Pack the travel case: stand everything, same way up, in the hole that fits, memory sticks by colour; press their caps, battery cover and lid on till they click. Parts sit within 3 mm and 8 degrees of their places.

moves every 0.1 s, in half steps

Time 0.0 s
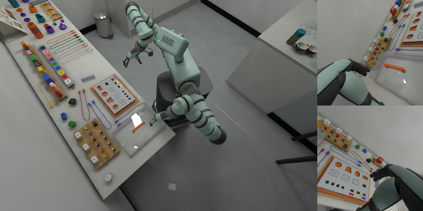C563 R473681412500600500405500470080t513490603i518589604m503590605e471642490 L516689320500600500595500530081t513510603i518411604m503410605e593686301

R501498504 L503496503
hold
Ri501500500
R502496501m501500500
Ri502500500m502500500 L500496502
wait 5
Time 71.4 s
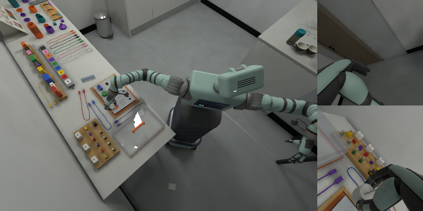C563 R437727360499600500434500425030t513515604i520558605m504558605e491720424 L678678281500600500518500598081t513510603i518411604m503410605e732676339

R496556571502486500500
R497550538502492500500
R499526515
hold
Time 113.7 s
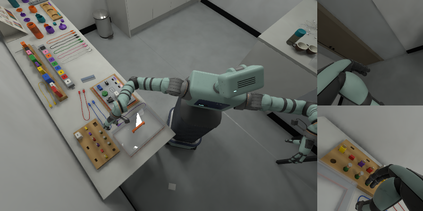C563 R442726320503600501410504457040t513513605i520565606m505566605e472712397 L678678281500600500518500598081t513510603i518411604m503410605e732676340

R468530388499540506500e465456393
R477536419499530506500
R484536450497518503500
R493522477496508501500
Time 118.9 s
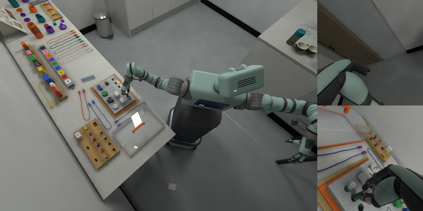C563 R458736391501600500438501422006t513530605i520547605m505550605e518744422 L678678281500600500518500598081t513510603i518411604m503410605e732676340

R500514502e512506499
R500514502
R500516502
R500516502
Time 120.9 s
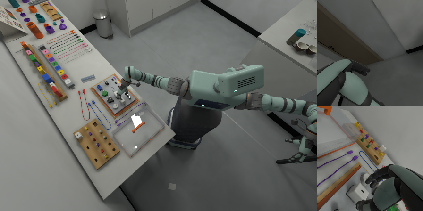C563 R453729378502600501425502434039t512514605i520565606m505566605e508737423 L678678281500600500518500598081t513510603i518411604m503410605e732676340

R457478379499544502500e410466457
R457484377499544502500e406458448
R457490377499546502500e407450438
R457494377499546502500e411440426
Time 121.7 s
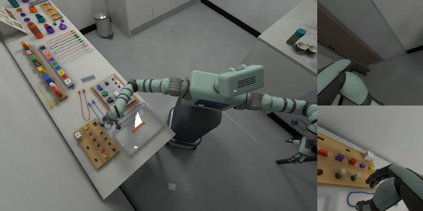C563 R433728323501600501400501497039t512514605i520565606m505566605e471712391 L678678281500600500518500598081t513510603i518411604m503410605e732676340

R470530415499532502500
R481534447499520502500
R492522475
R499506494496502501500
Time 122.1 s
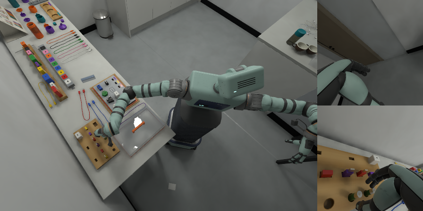C563 R428735310500600501401500514039t512514605i520565606m505566605e468709377 L678678281500600500518500598081t513510603i518411604m503410605e732677340

hold
hold
R500506500t501505500i500496500m500497500
R500514500t501507500i500494500m500495500
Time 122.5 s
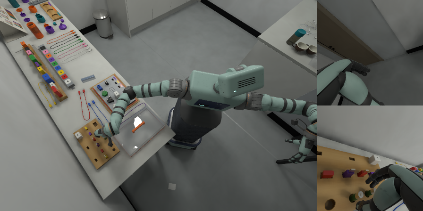C563 R428735309500600500401500514038t512514605i520565606m505565605e468710377 L678678281500600500518500598081t513510603i518411604m503410605e732676340

R500520502m500495500
R501522504t500506500i500494500m500495500
R500520502t500506500i500494500m500495500
R500512502t500505500i500494500m500495500
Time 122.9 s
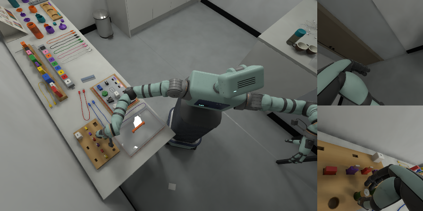C563 R428741310500600500401500514023t513522605i520557606m505559605e469713378 L678678281500600500518500598081t513510603i518411604m503410605e732676340

R500504502t500505500i500494500m500495500
Rt500506500i500494500m500495500
Rt500506500i500494500m500495500
Rt500506500i500493500m500495500
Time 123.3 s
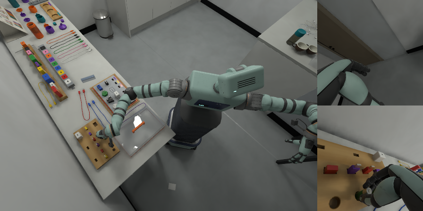C563 R428742310500600500401500514010t513528605i520550606m505553606e469713378 L678678281500600500518500598081t513510603i518411604m503410605e732676340

Rt500506500i500493500m500495500
Rt500504499i500497499m500499499
Rt500508497i499497498m500497498
Rt501512495i499496497m500496497
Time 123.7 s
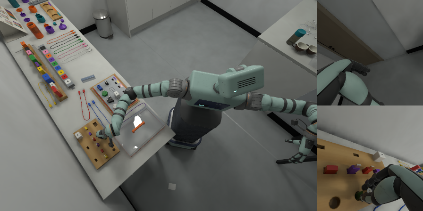C563 R428741310500600500401500514007t513530605i520547606m505551606e469713378 L678678281500600500518500598081t513510603i518411604m503410605e732676340

Rt501513495i498495497m500494497
Ri499494498
R502494501m500493497
R503476503
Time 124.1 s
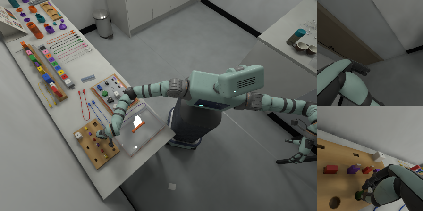C563 R428741310500600500401500514005t513531604i521547605m505552605e469713378 L678678281500600500518500598081t513510603i518411604m503410605e732676340

R502456510500498500500
R510448533500490500500
R519450561500480500500e504496563
R527454588500470500500e519516590
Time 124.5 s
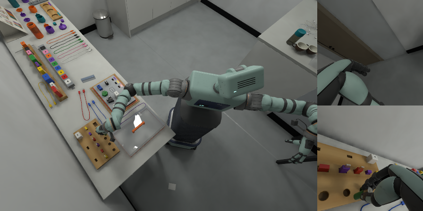C563 R430732316500600500400500506005t513531604i521547605m506552605e469710385 L678678281500600500518500598081t513510603i518411604m503410605e732676340

R531460606500464500500e534532601
R531466616502462500500e548544598
R532474620502462500500e558550591
R534478619502460500500e567550583
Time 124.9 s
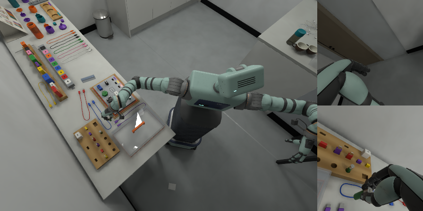C563 R437725340500600499402499478005t513531604i521547605m506551605e479720407 L678678281500600500518500598081t513510603i518411604m503410605e732676340

R534482619502460500500e571544574
R533486622502460500500e575540565
R535490621502460500500e575534556
R535494621502460500500e574526551
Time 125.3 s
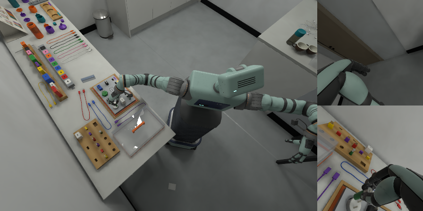C563 R445722366499600499414499449005t513531604i521547605m506552605e496729421 L678678281500600500518500598081t513510603i518411604m503410605e732676340

R535502621501460498500e572522545
R532514618501460498500t502511496i498495498e570518537
R530526608502464500500e566518528
R523538579502474500500e551524508
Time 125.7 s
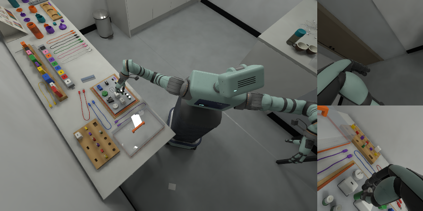C563 R452725391499600500432499427005t513531604i520547605m506551605e511734428 L678678281500600500518500598081t513510603i518411604m503410605e732676340

R513546546501484498500e535530490
R505530521
R501510506
R500500502
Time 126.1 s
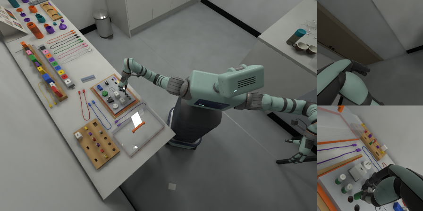C563 R454731397500600500437500422005t513531604i520547605m506551605e516738426 L678678281500600500518500598081t513510603i518411604m503410605e732676340

hold
R500498502
R498508500501500498500
R498516499501498498500
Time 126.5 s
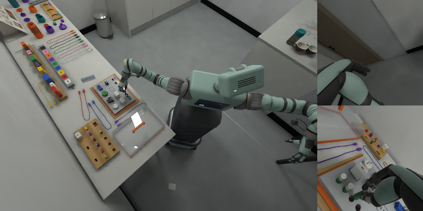C563 R453733397501600501438501422005t513531604i520547605m506551605e516739426 L678678281500600500518500598081t513510603i518411604m503410605e732676340

R500520500501498498500
R500520502
R500518502
R500516502
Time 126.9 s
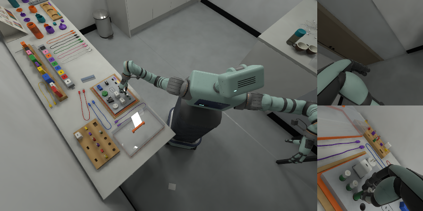C563 R453737397502600501438502422005t513531604i520547605m506551605e517741424 L678678281500600500518500598081t513510603i518411604m503410605e732676340

R500514502
R500516500
R499516502e503518479
R500514502
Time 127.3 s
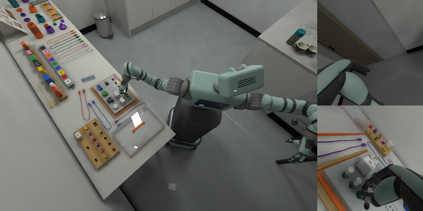C563 R453741397502600501438502422005t513531604i520547605m506551605e518745420 L678678281500600500518500598081t513510603i518411604m503410605e732676340

R500508502
R500502502
hold
hold
Rt501506498i499497499m500496499
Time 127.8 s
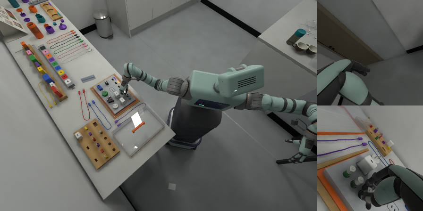C563 R453742397502600501438502422005t513531604i520547605m506551605e519746419 L678678281500600500518500598081t513510603i518411604m503410605e732676340

R499496502t500501500i500499500m500499500
R499494502t500499500i500501500m500501500
R500494500t500499500i500502500m500502500
R500494500t500498500i500503500m500503500
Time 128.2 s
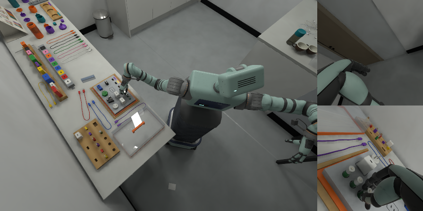C563 R453742397502600501438502422009t513529605i521548606m506553605e518745419 L678678281500600500518500598081t513510603i518411604m503410605e732676340

R500490502t500498500i500503500m500503500
R500474498500502500500t500491500i500510500m500508500
R496456491500506500500t500487500i500514500m500513500
R484448467498518500500t500487500i500514500e466474514
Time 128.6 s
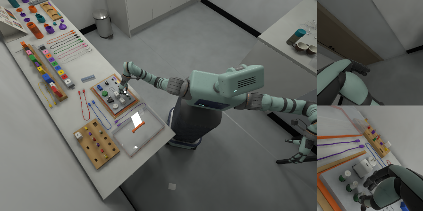C563 R453737396502600502436502423024t513522605i521557606m506561606e516741423 L678678281500600500518500598081t513510603i518411604m503410605e732676340

R474448440498532500500m500505500e450478497
R463460412500544502500e440480481
R454472394500554502500e429480467
R453480386499560502500i499500500e421474459
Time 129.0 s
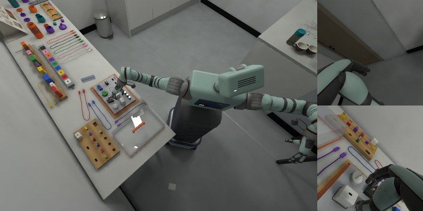C563 R445728378502600501415502447039t513514605i521566606m506566606e503736420 L678678281500600500518500598081t513510603i518411604m503410605e732676340

R452488384499560502500e417464454
R452492382499560502500e413454444
R450496384499560502500e411442435
R450502384499560502500e414432422
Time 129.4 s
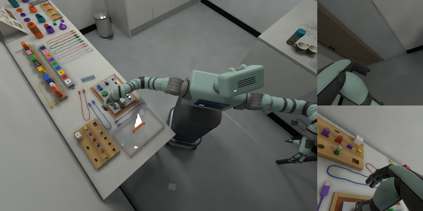C563 R434727352502600501401502490040t513513605i520566606m506566606e483725409 L678678281500600500518500598081t513510603i518411604m503410605e732676340

R452506382499560502500e417408417
R454512383499560502500e425390407
R456518393499558502500e445410390
R465520420499544504500e472454400
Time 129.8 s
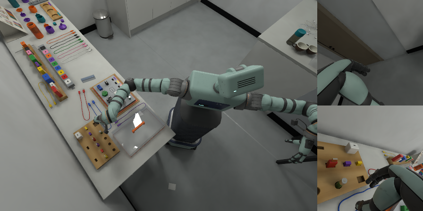C563 R423731326501600501406501534040t513513605i520566606m506566606e467704388 L678678281500600500518500598081t513510603i518411604m503410605e732676340

R475522446499530504500
R488514474
R499504494498504500500
hold
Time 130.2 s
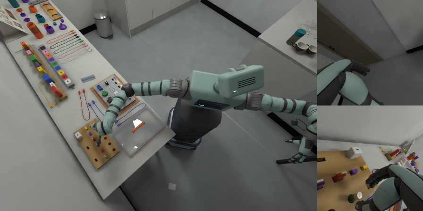C563 R420734319500600501412499547040t513513605i520566606m506566606e466702378 L678678281500600500518500598081t513510603i518411604m503410605e732676340

hold
hold
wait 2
R502498501
hold
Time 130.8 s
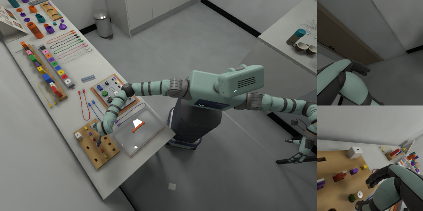C563 R420734319500600501412499547040t513513605i520566606m506566606e466702378 L678678281500600500518500598081t513510603i518411604m503410605e732676340

hold
R498506500498500499500t500503500i500497500m500497500
R498514500t500506500i500494500m500494500
R500520502
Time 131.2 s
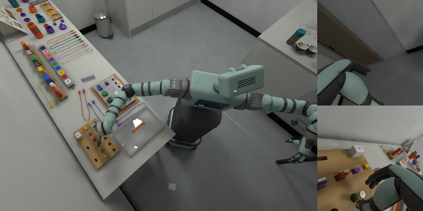C563 R420737319500600500412500547033t513517605i520562606m506562606e466704377 L678678281500600500518500598081t513510603i518411604m503410605e732676340

R500524502t500506500i500494500m500494500
R500520502t500505500i500494500m500494500
R500512502t500505500i500494500m500494500
R500504502t500505500i500494500m500494500
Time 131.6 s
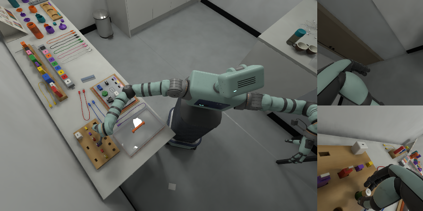C563 R419741319500600500412500547020t513522605i520555606m506555606e467706378 L678678281500600500518500598081t513510603i518411604m503410605e732676340

Rt500505500i500494500m500494500
Rt499506500i500494500m500494500
Rt499506500i500493500m500494500
Rt500506499i500493499m500494499
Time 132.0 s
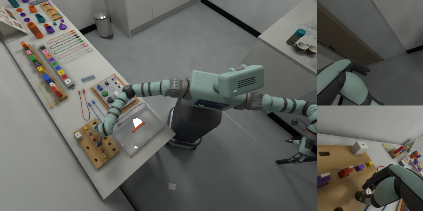C563 R419741319500600500412500547009t513527605i520548606m506549606e467707378 L678678281500600500518500598081t513510603i518411604m503410605e732676340

Rt500501499i500493499m500499499
Rt500507498i500497499m499497498
Rt501512497i499497499m499496498
hold
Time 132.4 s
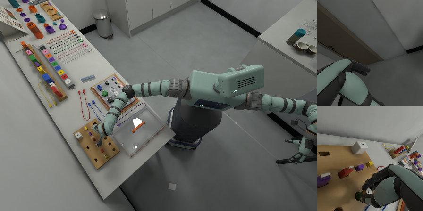C563 R419742319500600500412500547006t513529605i520546606m505549606e467707378 L678678281500600500518500598081t513510603i518411604m503410605e732676340

Ri499497498m500495498
Rt501509497
hold
hold
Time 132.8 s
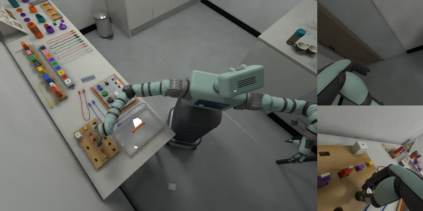C563 R419742319500600500412500547006t513529605i520546605m505549606e467707378 L678678281500600500518500598081t513510603i518411604m503410605e732676340

R501496504
hold
hold
hold
R503476503
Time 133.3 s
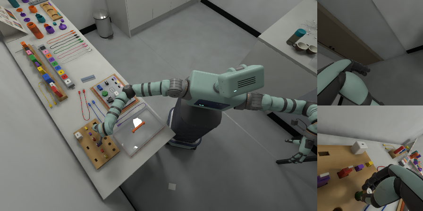C563 R419741319500600500412500547006t513529605i520546605m506549606e467706378 L678678281500600500518500598081t513510603i518411604m503410605e732676340

R504454509500496500500
R512448532500482500500
R522450557500466500500e509504574
R529454581500450498500t501510497i499496499m500494497e527540596
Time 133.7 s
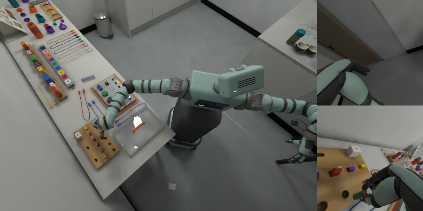C563 R422732325500600500406500535006t513529605i520546605m506549606e467704387 L678678281500600500518500598081t513510603i518411604m503410605e732676340

R534460601500440498500t501511497i498495499m499493497e544562609
R537468613500436500500t501512496i498495498e560570605
R537472615502434501500e571570592
R537476615502434501500m500493497e576564577
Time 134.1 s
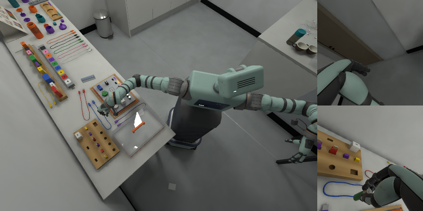C563 R430724348500600499401500487006t513529605i520547605m505549606e480719410 L678678281500600500518500598081t513510603i518411604m503410605e732676340

R540482616502434500500e574554563
R540488616502432500500e570540553
R537490615502432500500e565528548
R537496615502432500500e559512548
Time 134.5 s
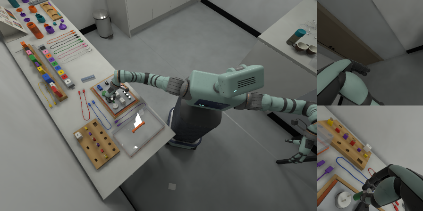C563 R438721373500600500419500441006t513529605i520547605m505549606e496728422 L678678281500600500518500598081t513510603i518411604m503410605e732676340

R539502614501432498500e552500547
R539514612500434498500e549494544
R535526605500438498500e546494538
R526540574500456500500e536504520
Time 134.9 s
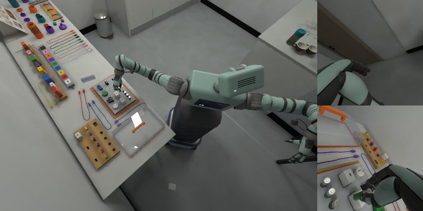C563 R447724397500600500457500410006t513529605i520547605m505549606e507728431 L678678281500600500518500598081t513510603i518411604m503410605e732676340

R514546542500474500500e529510510
R507530519501488498500
hold
hold
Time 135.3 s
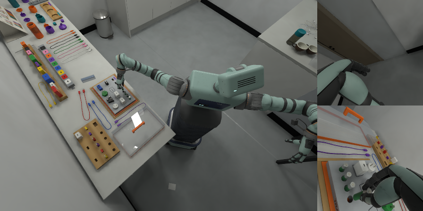C563 R449731402500600500468500405006t513529605i520547605m505549606e511729432 L678678281500600500518500598081t513510603i518411604m503410605e732676340

hold
R502508500504500499500
R501518498506500499500t499512496
R500520498
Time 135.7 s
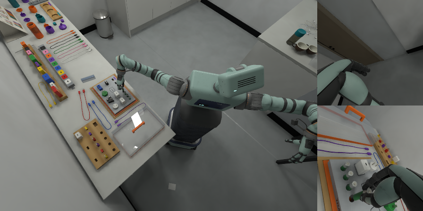C563 R449733402501600502468503405006t513529605i520547605m505549606e511730432 L678678281500600500518500598081t513510603i518411604m503410605e732676340

R500520500
R500518500
R500514502
R500514502
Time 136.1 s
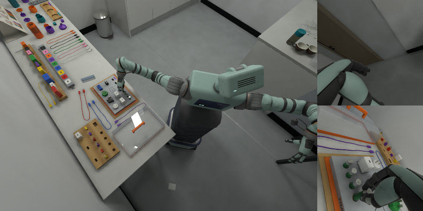C563 R449738402501600503468503405006t512529605i520547605m505549606e512733430 L678678281500600500518500598081t513510603i518411604m503410605e732676340

R500516502e503516487
R500516502e503516485
R500516500e503514487
Re503508493
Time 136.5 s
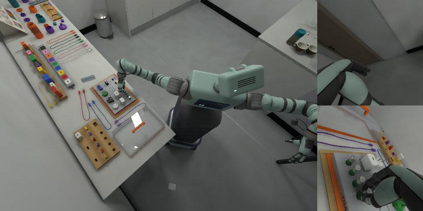C563 R449742402501600503468503405006t512529605i520547605m505549606e513737427 L678678281500600500518500598081t513510603i518411604m503410605e732676340

hold
R500498502
hold
hold
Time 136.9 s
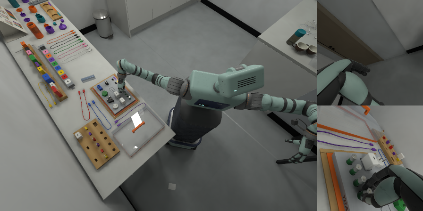C563 R449742402501600503468503405006t512529605i520546605m505549606e513737427 L678678281500600500518500598081t513510603i518411604m503410605e732676340

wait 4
Rt500506498i500497499m500496498
Rt500501500i500499500m500499500
R500496502t500499500i500501500m500501500
R500494502t500499500i499502500m500502500
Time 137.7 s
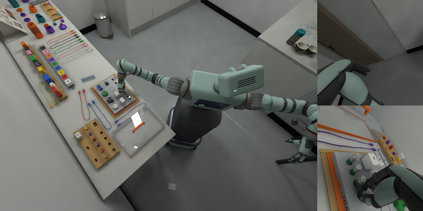C563 R449742402501600503468503405008t512528605i520547605m505550606e513737427 L678678281500600500518500598081t513510603i518411604m503410605e732676340

R500494502t500498500i500503500m500502500
R500490502t500498500i500503500m500503500
R500474502t500492500i500510500m500508500
R500456502m500508499
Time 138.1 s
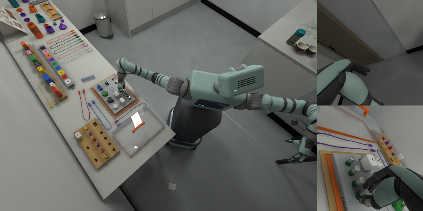C563 R449739402501600503468503405016t512525605i520552605m505554606e513735429 L678678281500600500518500598081t513510603i518411604m503410605e732676340

R500446502m500505499e486462526
R500446502t501498499i500503500e485462522
R500464500
hold
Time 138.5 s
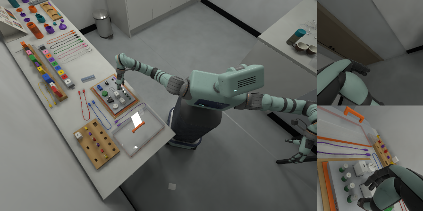C563 R449729402501600503468503405027t513519604i520559605m505559605e510727433 L678678281500600500518500598081t513510603i518411604m503410605e732676340

hold
hold
Re501494506
Re508482519
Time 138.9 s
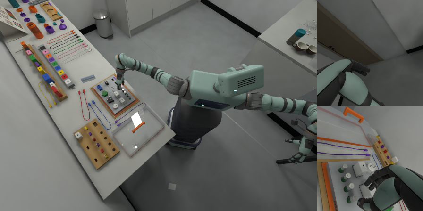C563 R449729402501600503468503405027t513519604i520559605m505559605e510727434 L678678281500600500518500598081t513510603i518411604m503410605e732676340

Re515472527
Re512472524
hold
hold
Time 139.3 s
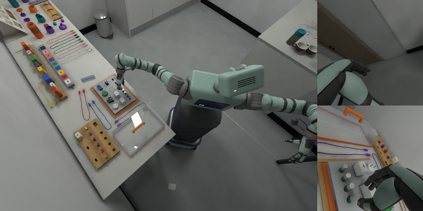C563 R449729402501600503468503405027t513519604i520559605m505559605e513722438 L678678281500600500518500598081t513510603i518411604m503410605e732676340

hold
R500474502
R500450502
R500440502
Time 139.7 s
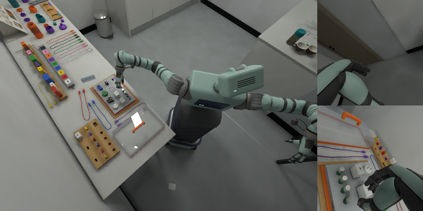C563 R449723402501600503468503405027t513519604i520559605m505559605e512718440 L678678281500600500518500598081t513510603i518411604m503410605e732676340

R500444502e487458513
R500464500
hold
hold
R500498502
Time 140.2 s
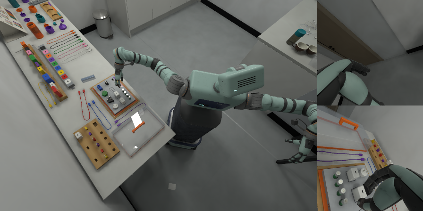C563 R449717402501600503468503405027t513519604i520559605m505559605e510712442 L678678281500600500518500598081t513510603i518411604m503410605e732676340

hold
B501499493
B502496481
B503492468
